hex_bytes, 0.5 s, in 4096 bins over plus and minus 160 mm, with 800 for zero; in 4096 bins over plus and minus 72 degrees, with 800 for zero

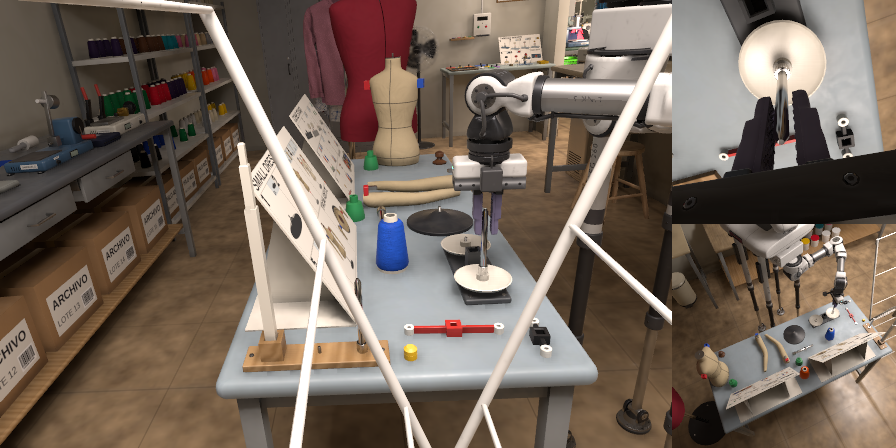R 231 337 755, 0 100 0, 99 0 -15, 15. Base. Camera 467, -3 38 92, 100 8 0

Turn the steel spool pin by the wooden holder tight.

8027FF7FF7FD7FE15DDCB800800800
